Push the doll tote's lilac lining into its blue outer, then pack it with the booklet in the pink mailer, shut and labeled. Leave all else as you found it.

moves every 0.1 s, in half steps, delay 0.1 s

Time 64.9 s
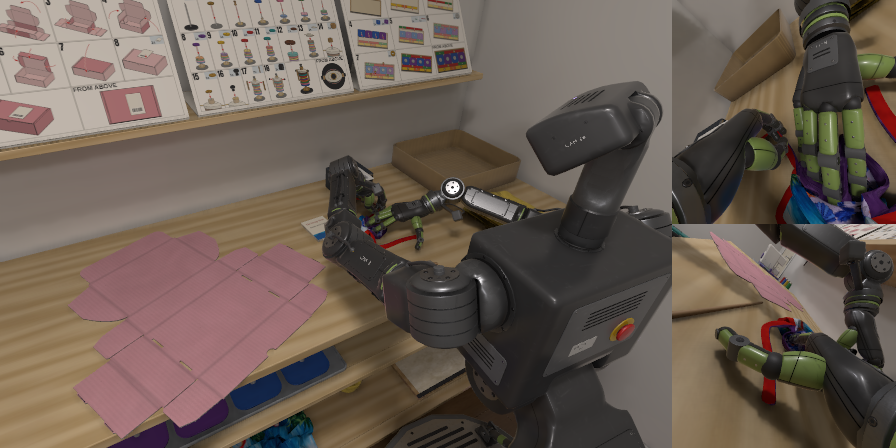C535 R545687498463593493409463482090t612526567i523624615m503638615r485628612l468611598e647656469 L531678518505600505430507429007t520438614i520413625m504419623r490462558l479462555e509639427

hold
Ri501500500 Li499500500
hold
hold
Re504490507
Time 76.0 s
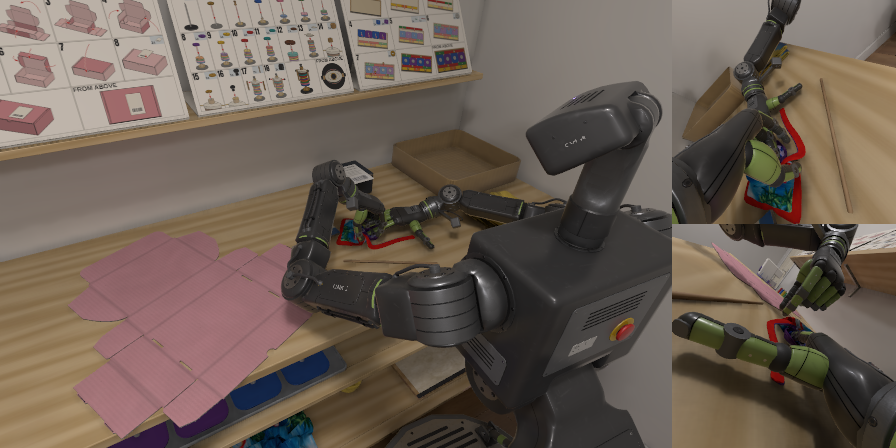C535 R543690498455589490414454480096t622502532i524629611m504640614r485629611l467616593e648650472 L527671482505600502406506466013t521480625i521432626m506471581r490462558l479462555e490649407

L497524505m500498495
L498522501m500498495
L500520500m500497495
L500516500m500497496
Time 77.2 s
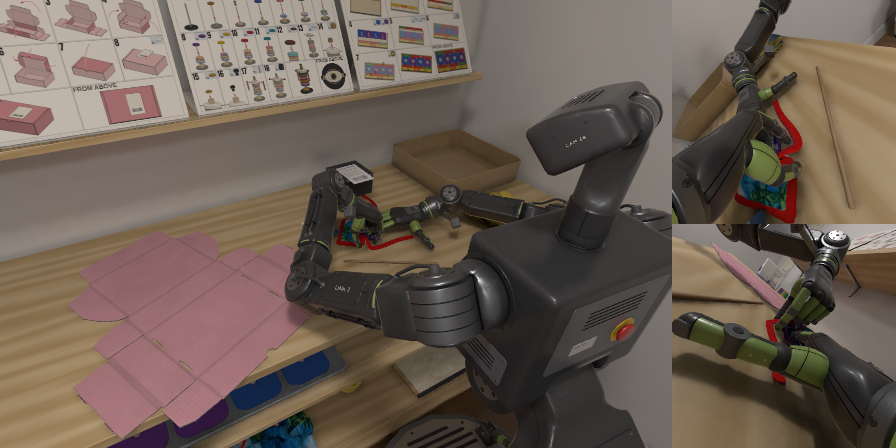C535 R543690498455589490414454480096t622502532i524629611m504640614r485629611l467616593e648650472 L526677483504600502406505467015t521480624i521437625m505462567r490462558l479462555e491650407

Lt502483501i499517493
Lt500484500i499514492
Lt498491499
Lt497494499
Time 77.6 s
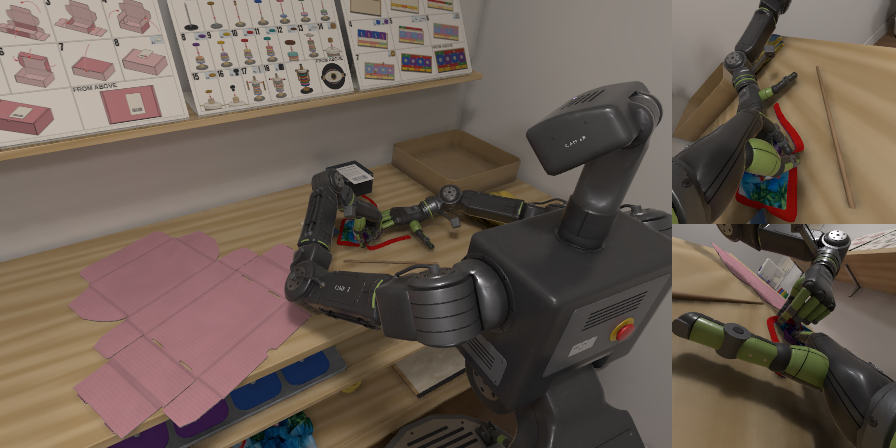C535 R543690498455589490414454480096t622502532i524629611m504640614r485629611l467616593e648650472 L526677483504600502406505467000t522469626i520456617m505462567r490462558l479462555e491650407

Lt496494499i500506495
hold
Lt495493499
hold
Lt495493498
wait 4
Li500507494
Lt498481494i500508493
Lt500469488
Lt500470488i499509492
Lt500472489
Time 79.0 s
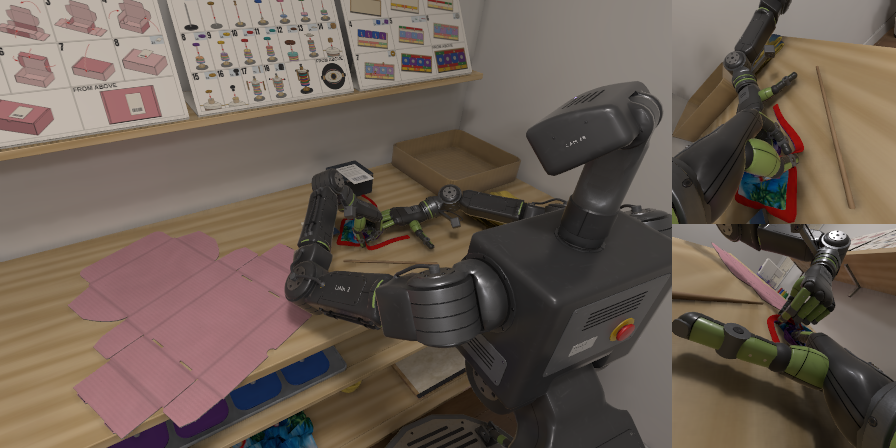C535 R543690498455589490414454480096t622502532i524629611m504640614r485629611l467616593e648650472 L526677483505600502406505467000t522466625i520455615m505462567r490462558l479462555e491650407

Li499511491
Lt500473489i499512490
hold
Lt501473489i499513490
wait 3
L503498495500500497500t502473488
L505494491502500496500
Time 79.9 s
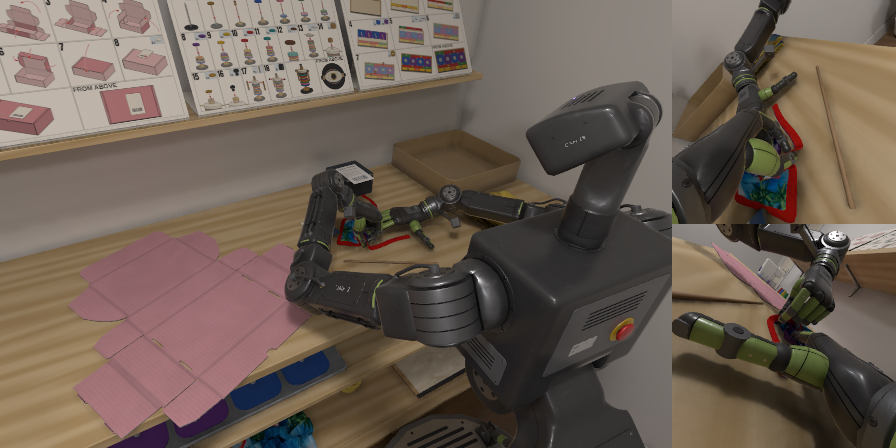C535 R543690498455589490414454479096t622502532i524629611m504640614r485629611l467616593e648650472 L526677483505600502406506467000t522464625i521453614m505462567r490462558l479462555e491651407

L507486486503500495500i499513490
L510480484504500492500
L514480483504500489500
L517480483504500489500i499513490
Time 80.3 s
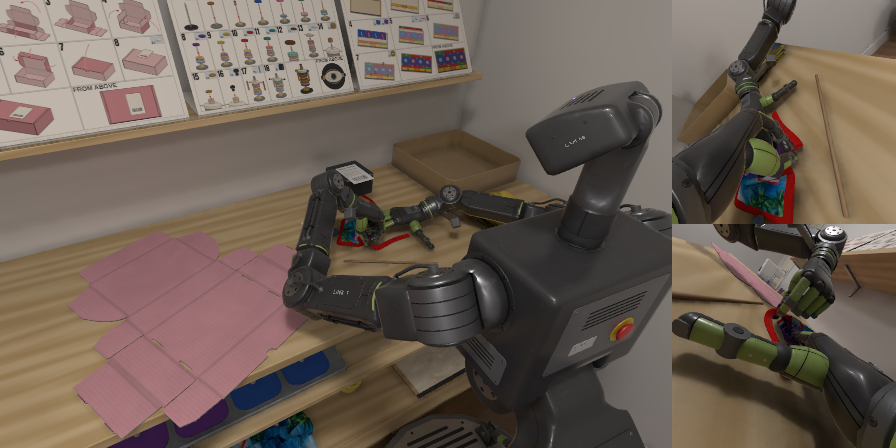C535 R543690498455589490414454479096t622502532i524629611m504640614r485629611l467616593e648650472 L529674480511599504406512467000t522463624i521452614m505462567r490462558l479462555e490653404

L520484486504500489500
L524486491504500489500
L528490492503500487500i499513490
L529490494504500489500
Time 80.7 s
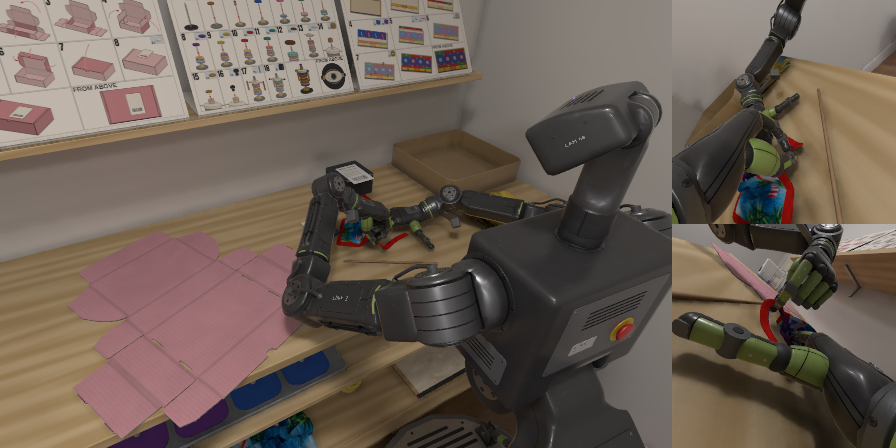C535 R543690498455589490414454479096t622502532i524629611m504640614r485629611l467616593e648650472 L533672479518598507408519467000t522463624i521452613m505462567r490462558l479462555e490655402

L528492500504500489500
L528494502502500490500i499513490
L528494505504500492500
L526494507505500493500
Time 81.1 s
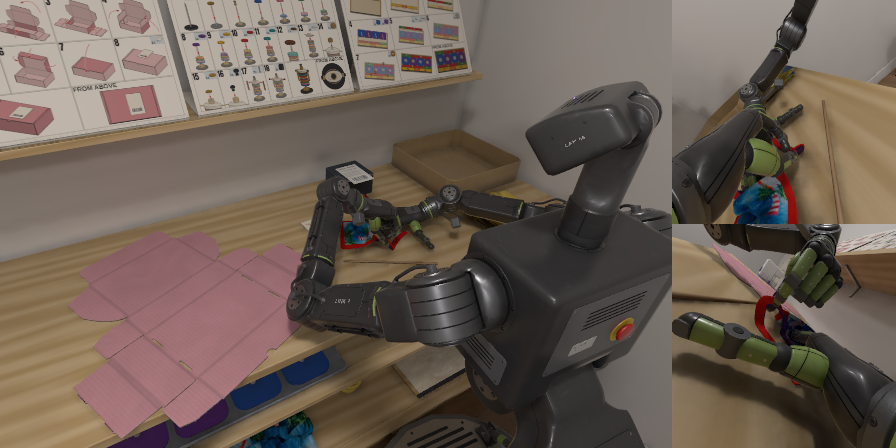C535 R543690498455589490414454479096t622502532i524629611m504640614r485629611l467616594e648650472 L540670479527596509410528468000t522462624i521451613m505462567r490462558l479462555e493658402

L519496505503500495500
L513498503i499513490
hold
hold
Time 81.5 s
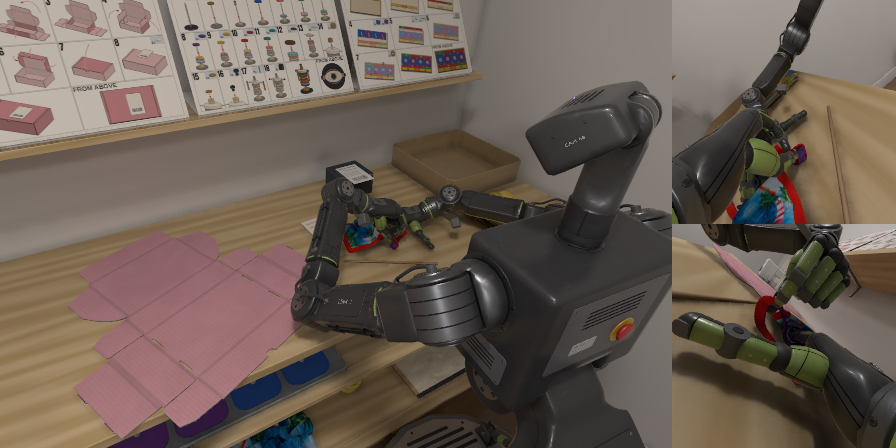C535 R543690498455589490414454479096t622502532i524629611m505640614r485629611l467616594e648650472 L543670480529595510410531468000t522462624i521451613m505462567r490462558l479462555e494659403

hold
Li499513490
L502498499
hold
L504496502502500499500
L507496502506500500500
L511494507508500501500
L513494510511500501500
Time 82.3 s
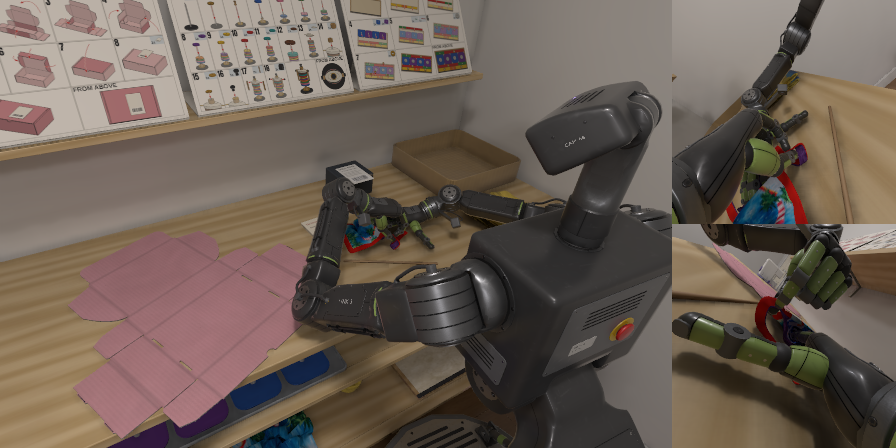C535 R543690498455589490414454479096t622502532i524629612m505640614r485629611l467616594e648650472 L544670481529595513410531469000t522462624i521450613m505462567r490462558l479462555e495659403

L515494511513500503500
L516494510513500503500
L515494508513502503500
L512494508511500501500
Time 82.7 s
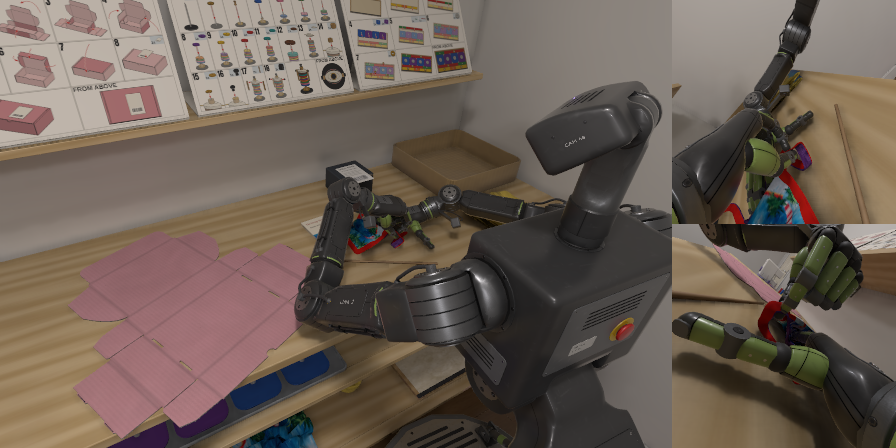C535 R543690498455589490414454479096t622502532i524629612m505640614r485629611l467616594e648650472 L547669484528594521410533472000t522462624i521450613m505462567r490462558l479462555e496660404

L509496508508500501500
L507496505506500500500
hold
hold
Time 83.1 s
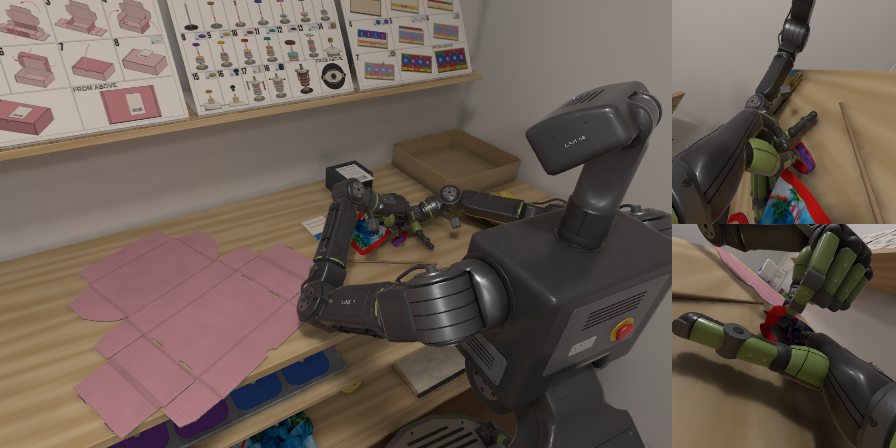C535 R543690498455589490414454479096t622502532i524629612m505640614r485629611l467616594e648650472 L549669486527593526409534474000t522462624i521450613m505462567r490462558l479462555e497660404

hold
L500498494
L499500493498500501500
L498502491495500504500
L495504488493500504500
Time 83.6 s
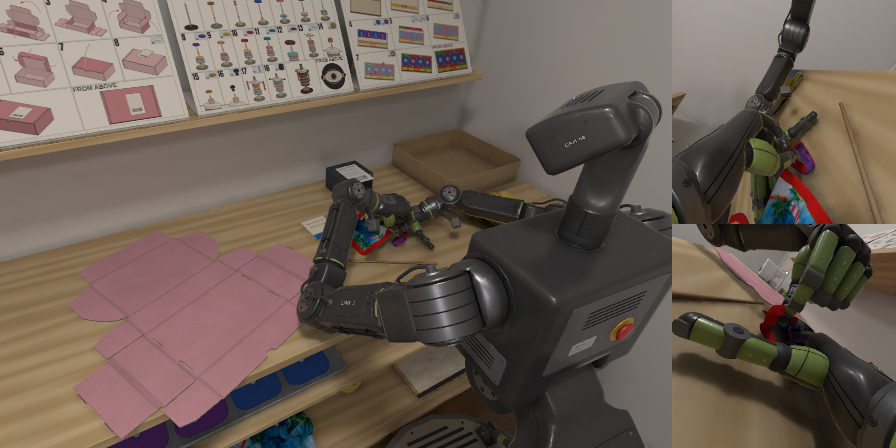C535 R543690498455589490414454479096t622502532i524629612m505640614r485629611l467616594e648650472 L548669486527593525409533474000t522462624i521450613m505462567r490462558l479462555e496660404

L494506487491498505500
L497506487491498505500i499513491
L497504490
L496502493497500503500
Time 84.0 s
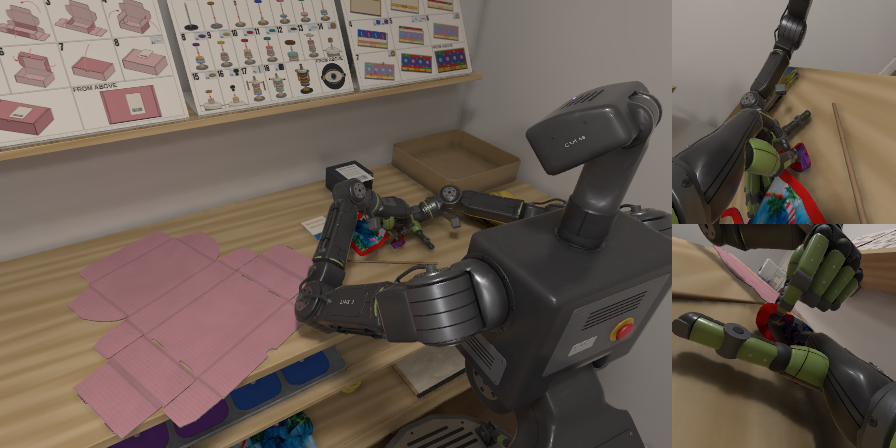C535 R543690498455589490414454479096t622502532i524629612m505640614r485629611l467616594e648650472 L548671483524595520409529471000t522461624i521450613m505462567r490462558l479462555e495660403

hold
hold
hold
Lt498514501i500498504
Lt498523501i500496504
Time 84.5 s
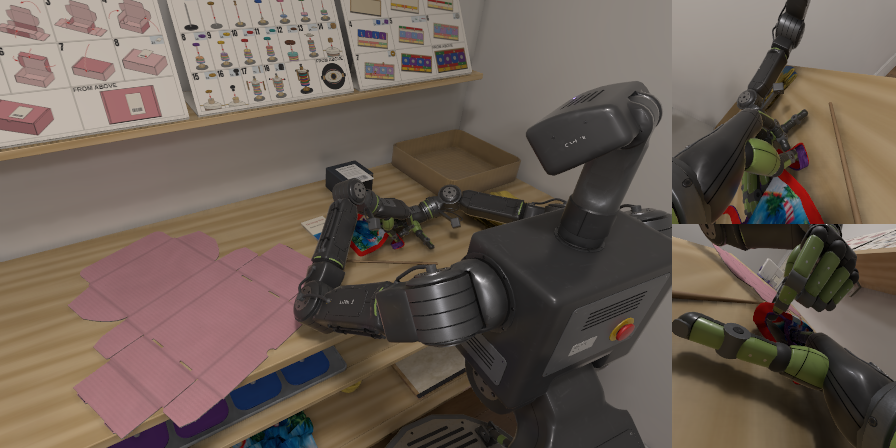C535 R543690498455589490414454479096t622502532i524629612m505640614r485629611l467616594e648650472 L547671482523596519408527471000t522462624i521450613m505462567r490462558l479462555e495660403

Li500495505
Li500494504
Lt500505500i500496504
Li500496504
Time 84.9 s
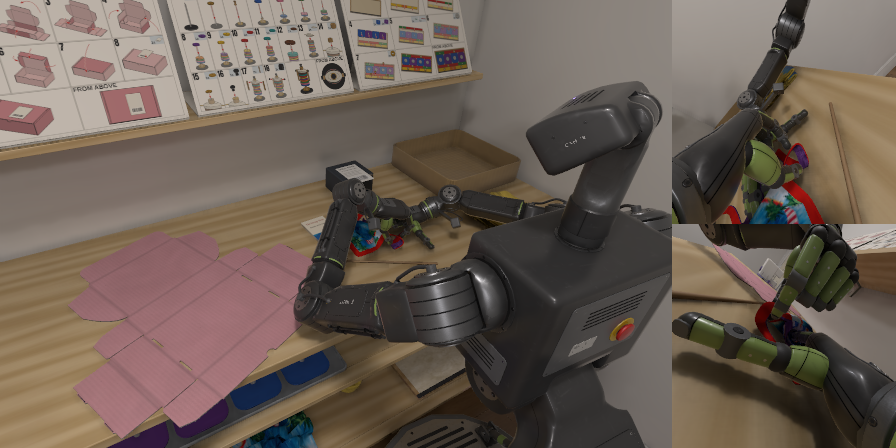C535 R543690498455589490414454479096t622502532i524629612m505640614r485629611l467616594e648650472 L547671482523596519408527471015t520484625i521445619m505462567r490462558l479462555e495660403

Li500496503
Li500495503
Li500495503
Li500496502
hold
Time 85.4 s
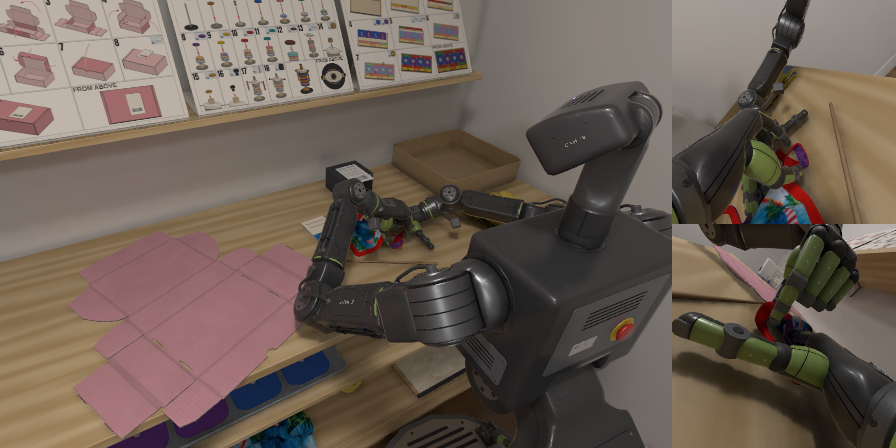C535 R543690498455589490414454479096t622502532i524629612m505640614r485629611l467616594e648650472 L547671482523596519408527471021t520485625i521436625m505462567r490462558l479462555e495660403

hold
L499492498
L497484497498500501500
L495472497496500501500
L492464496496500501500
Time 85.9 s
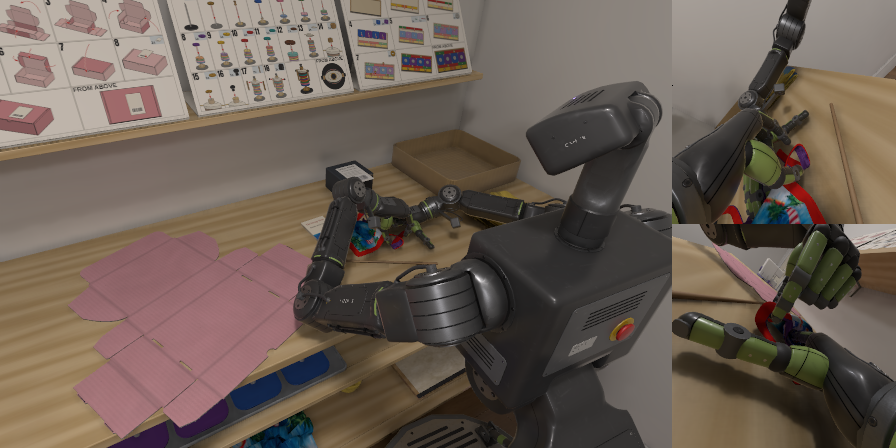C535 R543690498455589490414454479096t622502532i524629612m505640614r485629611l467616594e648650472 L547669482522596518408527471021t520485625i521436625m505462567r490462558l479462555e495658404

L489458499496498501500
L484458503494496502500
L471462519493492504500
L456468537491486505500
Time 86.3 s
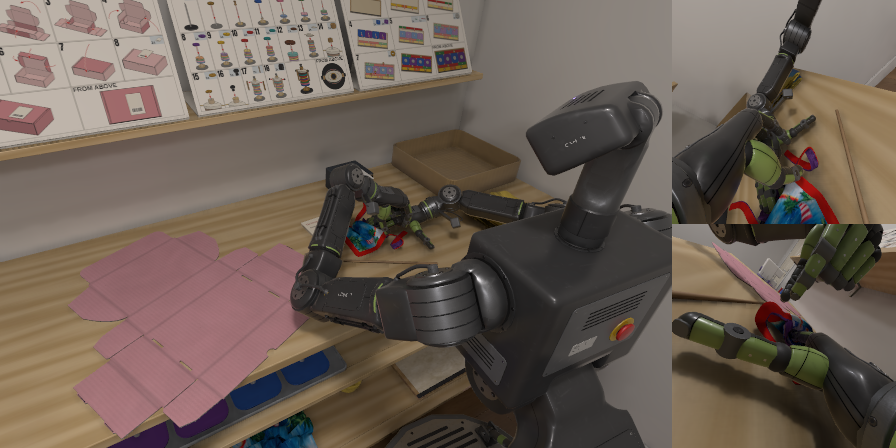C535 R543690498455589490414454479096t622502532i524629612m505640614r485629611l467616594e648650472 L544662482521597515408525468021t520485625i521436625m505462567r490462558l479462555e493654407

L443476556490480506500
L435484568489474509500
L433494572489470509500
L437506574491468508500
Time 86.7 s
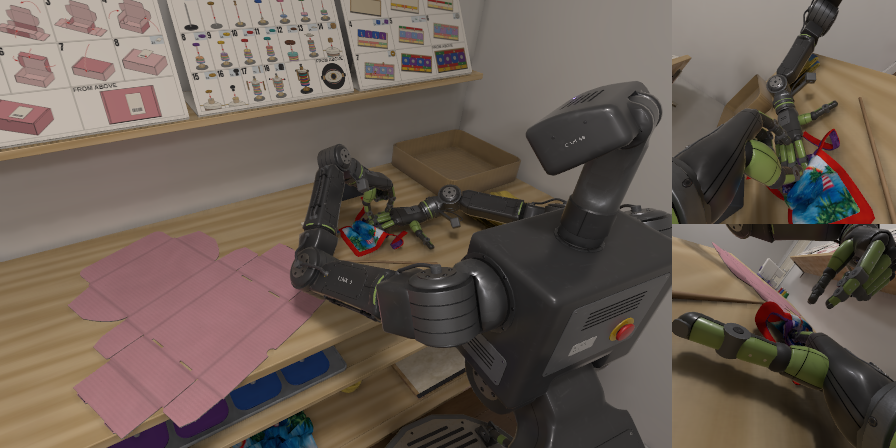C535 R543690498455589490414454479096t622502532i524629612m505640614r485629611l467616594e648650472 L530656496514599509414516451021t520485625i521436625m505462567r490462558l479462555e494641416

L444520570494468508500
L450526565495468509500
L463522549498474507500
L477514532500484506500
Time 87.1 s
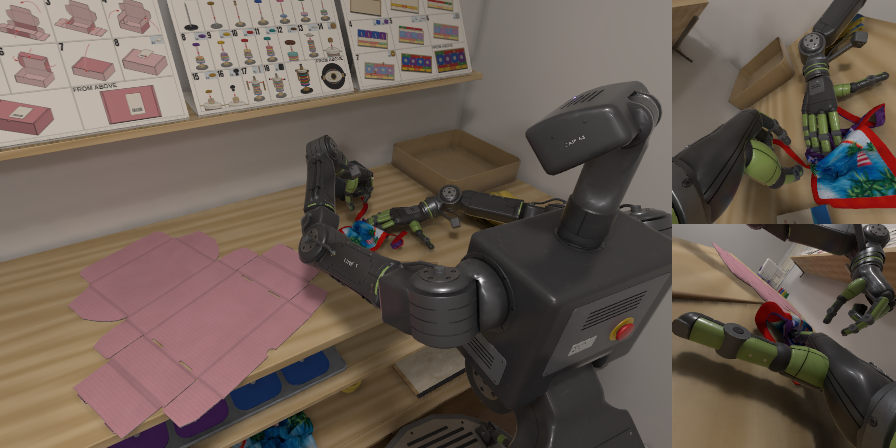C535 R543691498455589490414454479096t622502532i524629612m505640614r485629611l467616594e648650472 L518661511507600505427508432021t520485625i521436625m505462567r490462558l479462555e499633423

L489506515501492504500
L498500504501496502500
hold
hold
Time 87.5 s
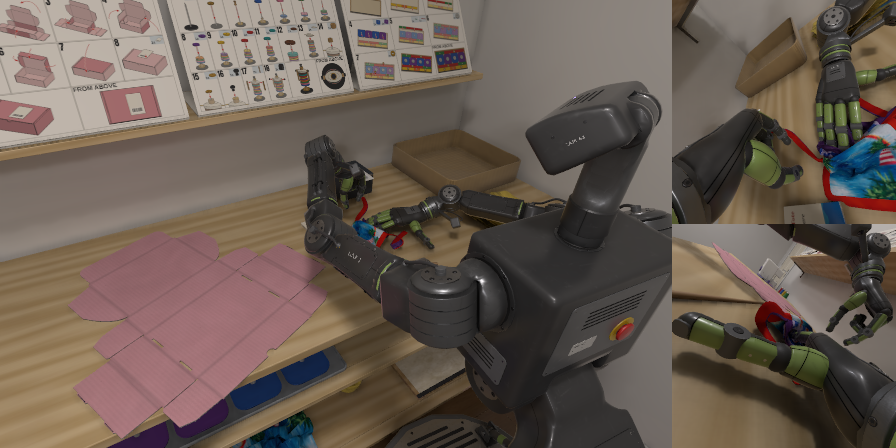C535 R543690498455589490414454479096t622502532i524629612m505640614r485629611l467616594e648650472 L516663514505600505431507428021t520485625i521436625m505462567r490462558l479462555e500632424

R502502499 L503504497501504502500
R502504499502500496500 L505510496503510503500
R502504499500500494500 L509516495507518505500
R502504499 L512522495509524508500
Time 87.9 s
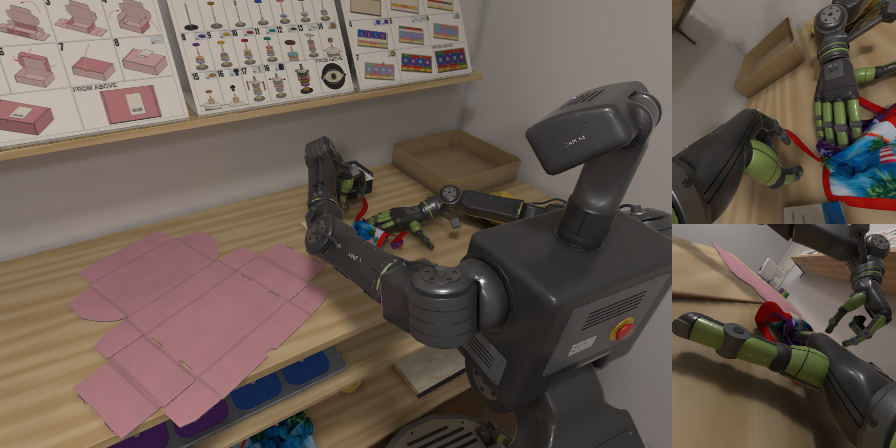C535 R543691498456589490413454479096t622502532i524629611m505640614r485629611l467616594e648650472 L516664514504600506429507430021t520485625i521436625m505462567r490462558l479462555e501633424

L513528494508524509500
L513530494506522508500
L509528495505518506500
L505526496504512505500
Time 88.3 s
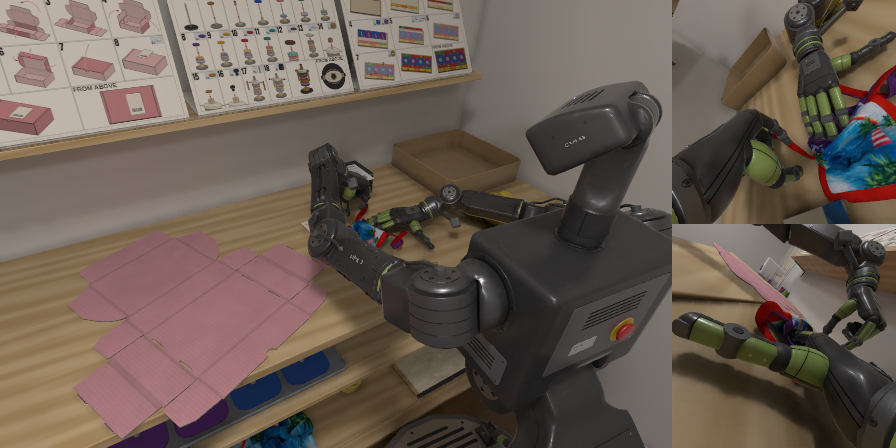C535 R543691498456589490413455479096t622502532i524630611m505640613r485630611l467616594e648650472 L518670513499599511417506444021t520485625i521436625m505462567r490462558l479462555e502635424

L502524499
L502522499
L500514497
L500508497
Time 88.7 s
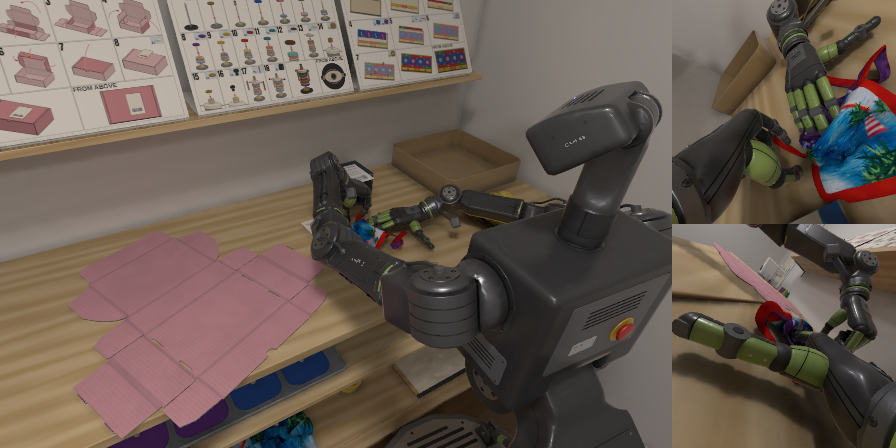C535 R543691498456589490413455479096t622502532i524630611m505640613r485630611l467616594e648650472 L519676513498599513414505449021t520485625i521436625m505462567r490462558l479462555e503637424

L499504498
hold
hold
Lt502499500i500514497
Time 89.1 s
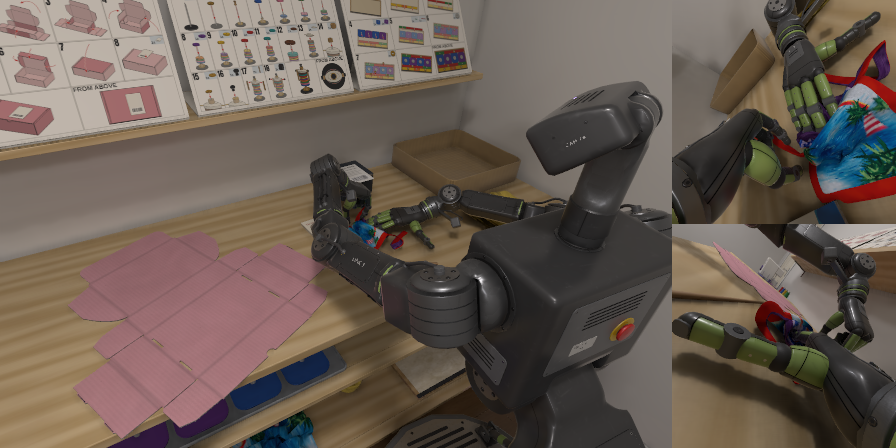C535 R543691498456589490413455479096t622502532i524630611m505640613r485630611l467616594e647650472 L519677513498599513414505448021t521485625i521436625m505462567r490462558l479462555e504638424

Lt502490500i500517494
Lt501482500i499517493
Lt500483500i499512493
Lt498489500i499509494
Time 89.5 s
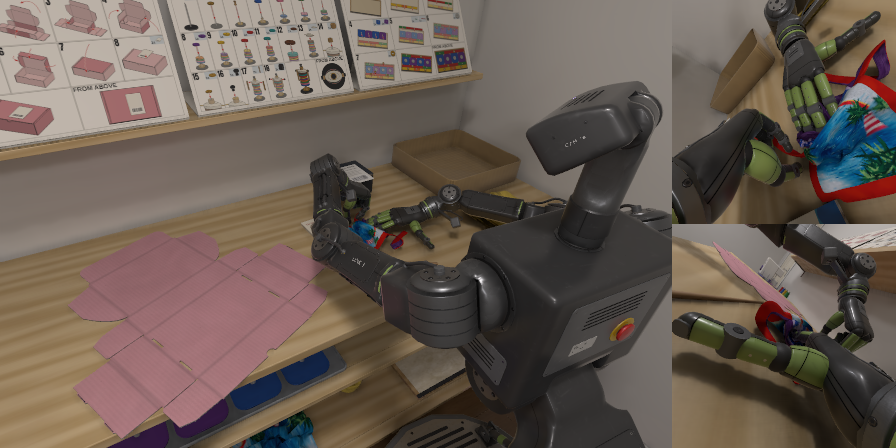C535 R543691498456589490413455479096t622502532i524630611m505640613r485630611l467616594e647650472 L519677513498599513414505448006t522478625i521452619m505462567r490462558l479462555e504638424

Lt498494500i500506495
Lt498496499i500504495
Li500504495
hold
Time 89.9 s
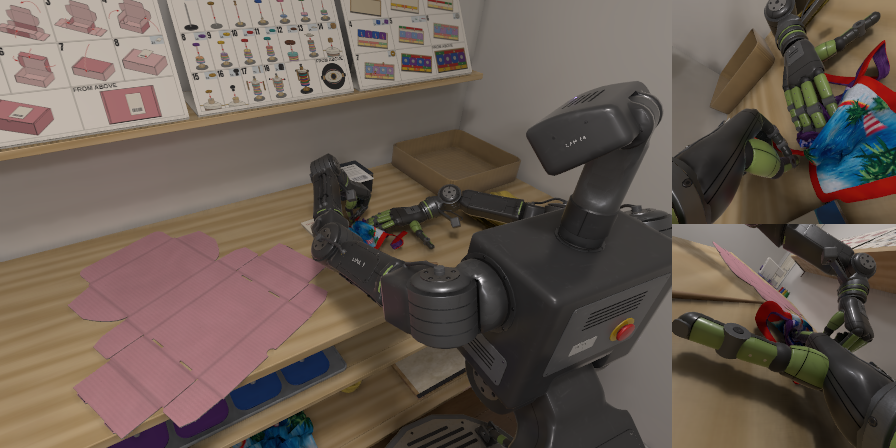C535 R543691498456589490413455479096t622502532i524630611m505640613r485630611l467616594e647650472 L519677513498599513414505448000t521469626i520460613m506462567r490462558l479462555e504638424

Lt500497500
hold
Lt501497500
Li500506494
Lt504477493
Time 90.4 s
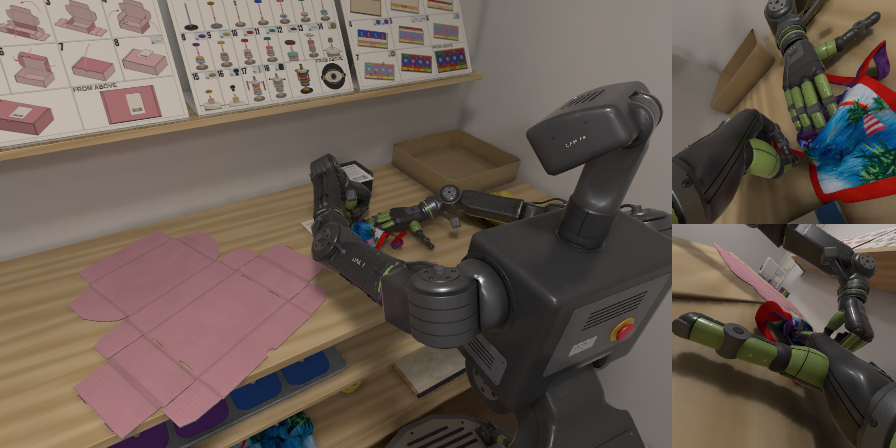C535 R543691498456589490413455479096t622502532i524630611m505640613r485630611l467616594e647650472 L519677513498599513414505448000t521469626i520460612m506462567r490462558l479462555e504638424

Lt505469489i499505494
Lt505471488i499506493
Lt503473489
Lt502475489i499510491
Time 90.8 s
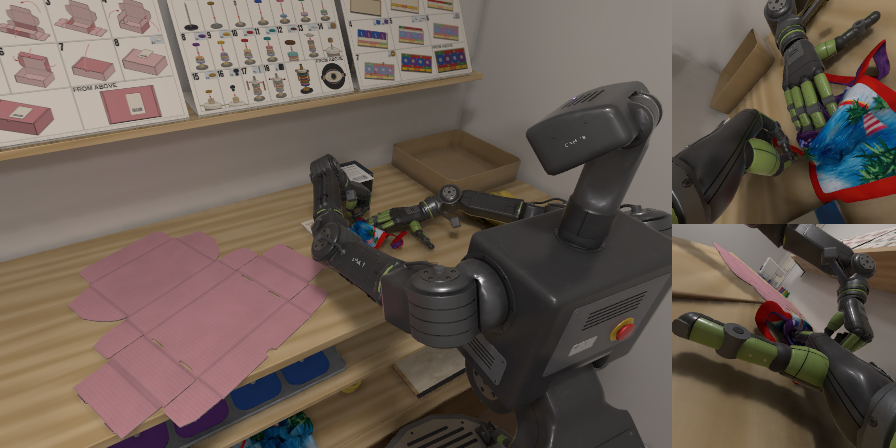C535 R543691498456589490413455479096t622502532i524630611m505640613r485630611l467616594e647650472 L519677513498599513414505449000t522463625i521456612m506462567r490462558l479462555e504638424

Li499511490
hold
Li499512489
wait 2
L500494500502498499500
L501490504i499512491
L502484509503496497500
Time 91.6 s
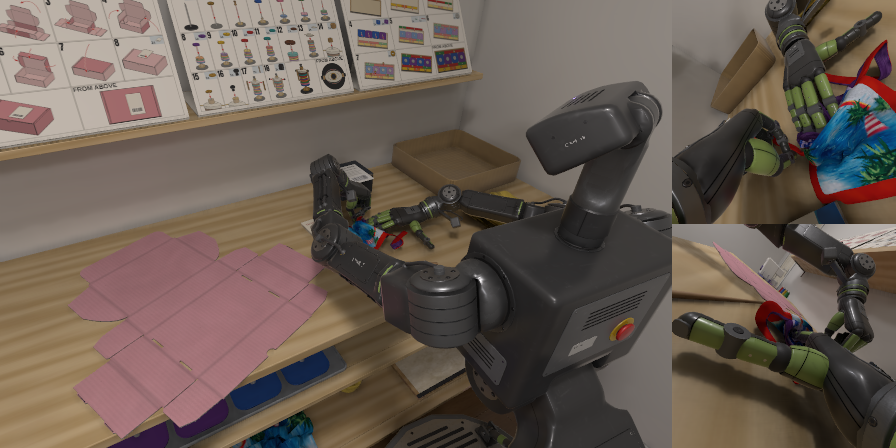C535 R543691498456589490413455479096t622502532i524630611m505640613r485630611l467616594e647650472 L519677514498599513415506448000t521462624i521455610m506462567r490462558l479462555e503638424

L502478512503494495500
L503478513503492495500
L506480516503492495500
L510482518502492493500
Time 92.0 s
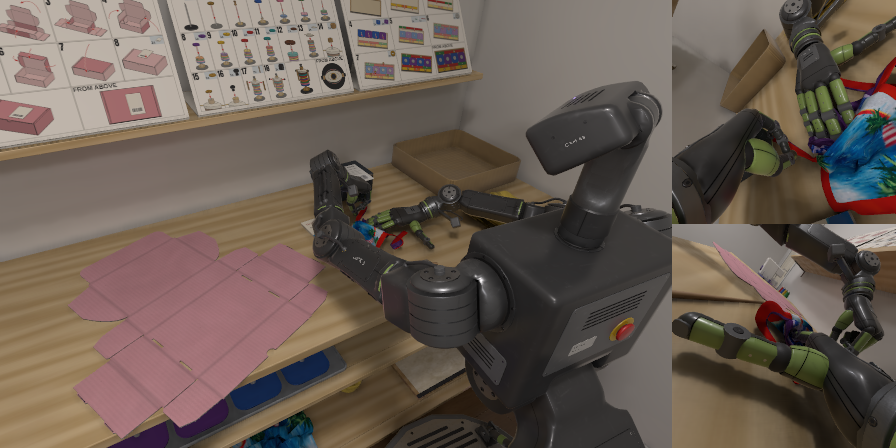C535 R543691498456589490413455479096t622502532i524630611m505640613r485630611l467616594e648650472 L520672517501599515418510444000t521462624i521455610m506462567r490462558l479462555e505635426

L514484517504490492500
L519488516504490492500
L519490516502490493500
L522492513502490493500i499511491
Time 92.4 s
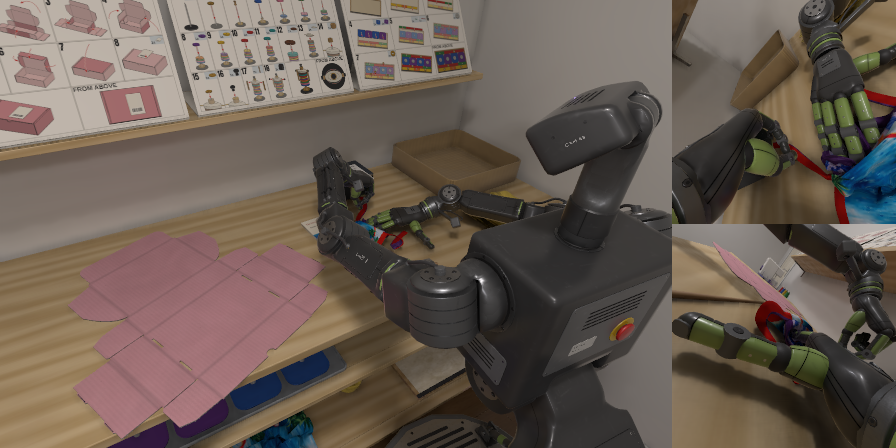C535 R543691498456589490413455479096t622502532i524630611m505640613r485630611l467616594e648650472 L523670521506598517423515439000t521462624i521455610m506462567r490462558l479462555e507635427

L522494510501490492500
L524494506501490492500t502477490
L524494506500492494500
L518498503500494497500
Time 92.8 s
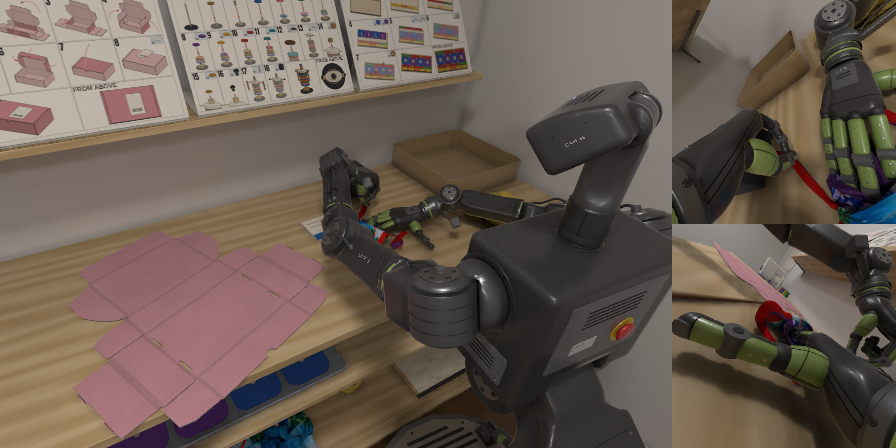C535 R543691498456589490413455479096t622502532i524630611m505640613r485630611l467616594e648650472 L529669524510598518429520433000t521461624i521456609m506462567r490462558l479462555e509636427

L511498501500496497500e497500500
hold
L499496498
hold
